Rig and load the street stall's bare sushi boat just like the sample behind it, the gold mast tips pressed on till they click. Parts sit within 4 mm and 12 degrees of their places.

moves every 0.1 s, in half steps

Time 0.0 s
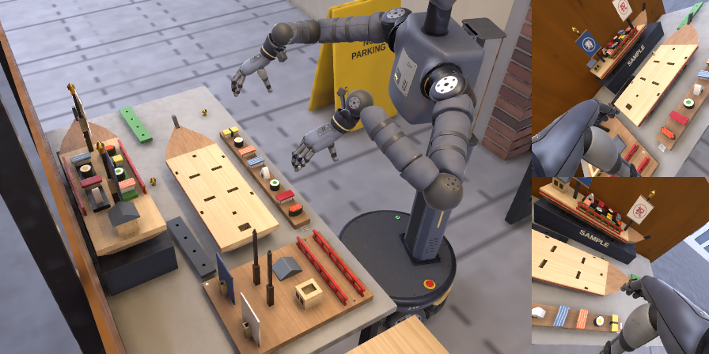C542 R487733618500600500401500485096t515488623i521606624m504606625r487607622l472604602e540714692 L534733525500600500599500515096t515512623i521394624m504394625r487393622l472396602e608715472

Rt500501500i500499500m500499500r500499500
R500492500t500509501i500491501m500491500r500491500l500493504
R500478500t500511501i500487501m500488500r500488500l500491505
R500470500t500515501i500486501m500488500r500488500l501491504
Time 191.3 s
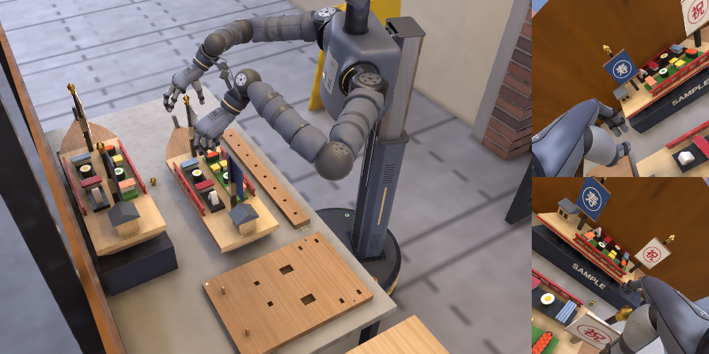C542 R431733597485599495414485452096t515488623i524606624m507606625r490540566l478539559e476710687 L459717520492600498587508549013t515467624i524439625m506439625r490460566l479461559e540693478

R485552491483500522500e518544526
R483540486483500522500
R490530490489500514500
R497526498
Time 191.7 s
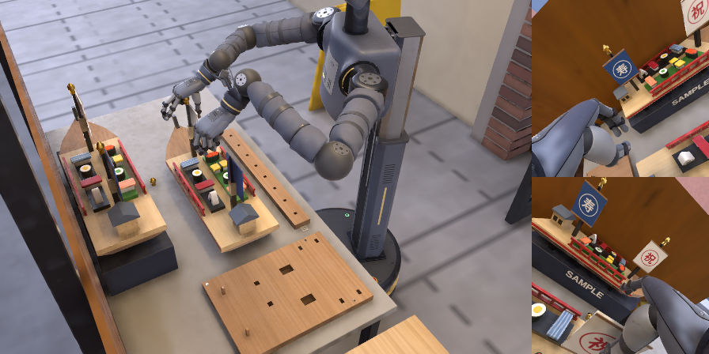C542 R428741595473595485417469454096t515488623i524606624m507606625r490540566l478539559e480719691 L459717520492600498587508549013t515467624i524439625m506439625r490460566l479461559e540693478

R498522499
R500520500
R500518500
R499524502
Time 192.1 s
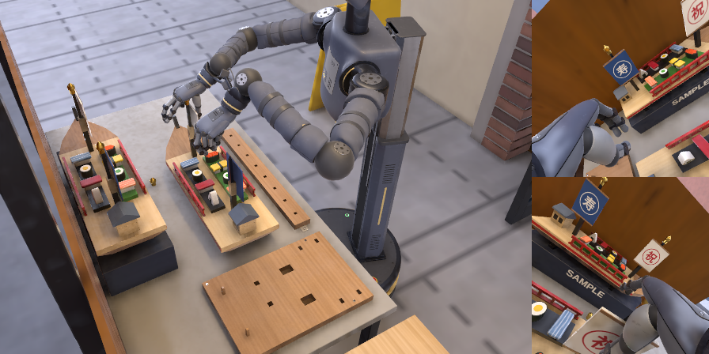C542 R428744595473595485417469454096t515488623i524606624m507606625r490540566l478539559e480721691 L459716520491600498587508549013t515467624i524439625m506439625r490460566l479461559e540693478

R497526500
R497528500
R497530500
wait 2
R499518502
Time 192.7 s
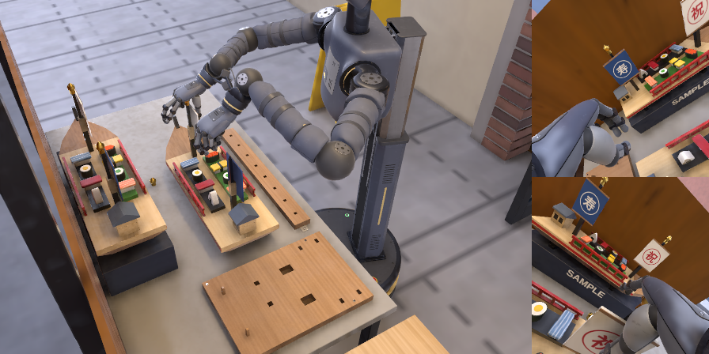C542 R428744594473595485417469454096t515488623i524606624m507606625r490540566l478539559e480721691 L460716520491600498587508549013t515467624i524439625m506439625r490460566l479461559e540693478

R500506503
R499494502
R500480503501500498500
R509464507506500492500
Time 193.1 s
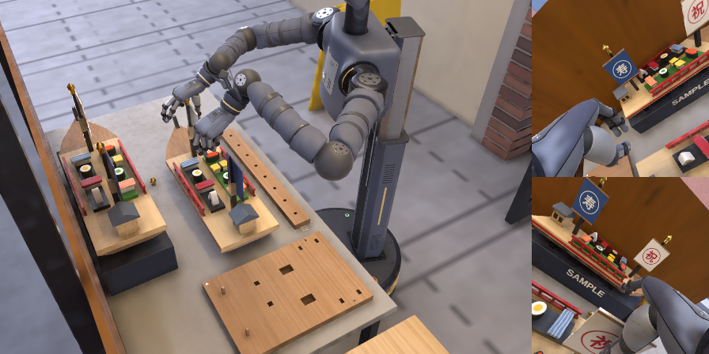C542 R428743595474595486416470454096t515488623i524606624m507606625r490540566l478539559e480720691 L459717520492600498587508549013t515467624i524439625m506439625r490460566l479461559e540693478

R519452512514500483500t500510501i500496501m500495500
R519442512517500478500t500517501i500488501m500487500e481442482
R514438508518500476500t500516501i500488501e480436474
R508448503515500481500t500514500i500488500m500488500e484448472
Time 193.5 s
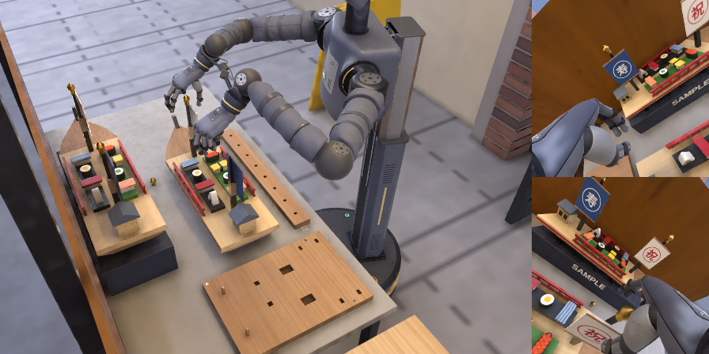C542 R432732597486599495414486452082t515500624i524597626m506598625r490540566l478539559e476709687 L459716520492600498587508549013t515467624i524439625m506439625r490460566l479461559e540693478

R504462501511500486500t500514500i500489499m500488500
R502478501506500492500t500514500i500489500m500488500
Rt500513500i500488500m500488500
Rt500510500i500487500m500488500
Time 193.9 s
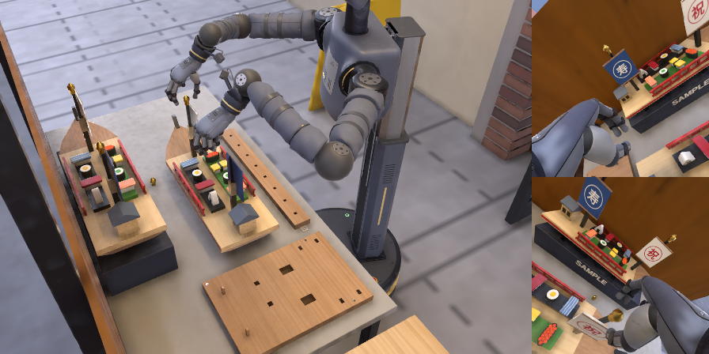C542 R433725598495600502413497451049t515518624i524582625m506581625r490540566l478539559e474704684 L459717520492600498587508549013t515467624i524439625m506439625r490460566l479461559e540693478

Rt500502500i500495500m500495500
Rt500501500i500495500m500495500
Rt500501500i500495500m500495500
Ri500495500
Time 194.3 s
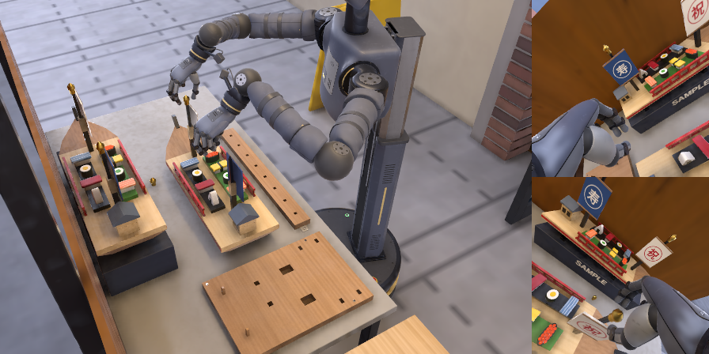C542 R433725598495600502413497451036t515522624i524573625m506573625r490540566l478539559e475704684 L459717520492600498587508549013t515467624i524439625m506439625r490460566l479461559e540693478

Rt500503500i500495500m500495500
Rt500504500i500495500m500495500
Ri500495500m500495500
Rt500504500i500495500m500495500
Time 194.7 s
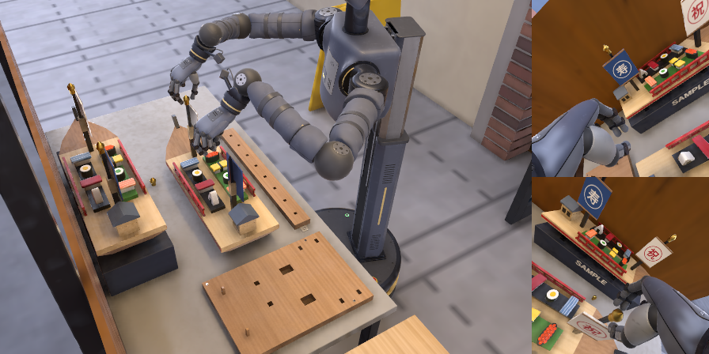C542 R433725598495600502413497451027t515525624i524567625m506568625r490540566l478539559e475704684 L459717520492600498587508549013t515467624i524439625m506439625r490460566l479461559e540693478

Rt500504500i500495500m500495500
Rt500504500i500495500m500495500
Rt500504500i500495500m500495500
Rt500499500i500495500m500498500
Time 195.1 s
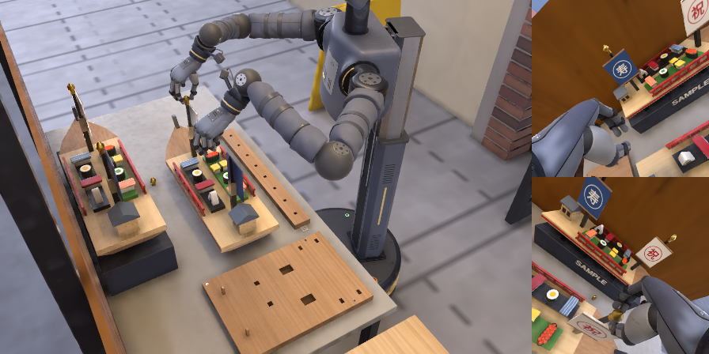C542 R433725598495600502413497451017t515529625i524561626m506562626r490540566l478539559e475704684 L459717520492600498587508549013t515467624i524439625m506439625r490460566l479461559e540693478

Ri500494500m500501500
Rt500505499i499498499m500498499
Rt501513497i499497498m500495498r500500498l501500498
Ri499499498r500500497
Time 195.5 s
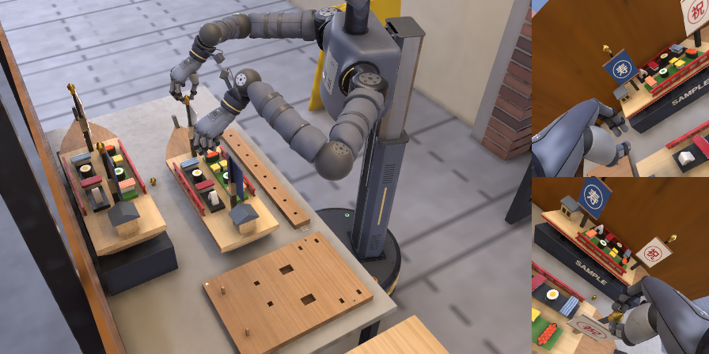C542 R433725598495600502413497451017t515528625i524558626m506561625r490540566l478539559e475704684 L459717520492600498587508549013t515467624i524439625m506439625r490460566l479461559e540693478

Rt501509498m500496499l501500497
R500494500t501509498i499496499m499495498r500500497
R500492500t501511497i499495498m499494497r500500497l500500498
R500494500l500500498
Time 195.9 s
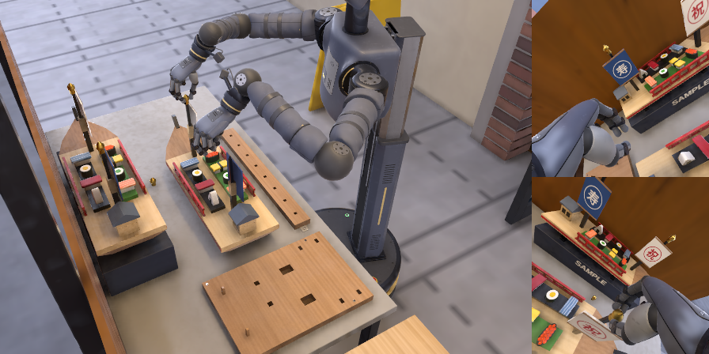C542 R433725598495600502413497451015t516530624i524559625m506561625r490540562l479539556e474704684 L459717520492600498587508549013t515467624i524439625m506439625r490460566l479461559e540693478

Ri499494499m500493498r500500497l500501498
Rt500511497l501501498
hold
Ri499495498r500501498l500501498
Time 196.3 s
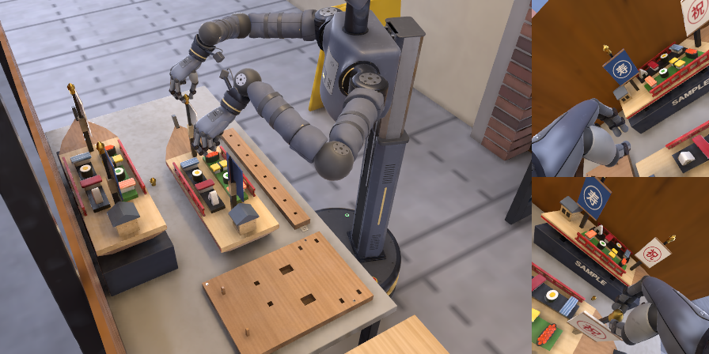C542 R433724598495600502413497451014t516530624i524559626m506561626r490540559l479540553e474703684 L459717520492600498587508549013t515467624i524439625m506439625r490460566l479461559e540693478

hold
R500504500
R500506500t500507498i500497499m500496498
Rt500501500i500499500m500499500r500500501l500500501
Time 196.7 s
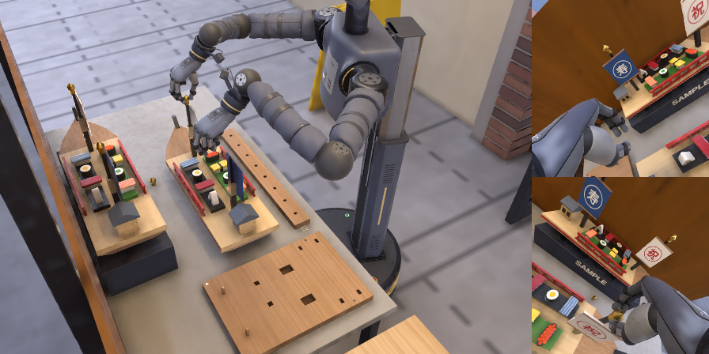C542 R433725598495600502413497451015t516530624i524559625m506561626r490541558l479541552e474704684 L459717520492600498587508549013t515467624i524439625m506439625r490460566l479461559e540693478

R502500501t500499500i500501500m500501500
Rt500498500i500503500m500503500
Rt500497500i500504500m500504500
Rt500495500i500508500m500507500r500499501
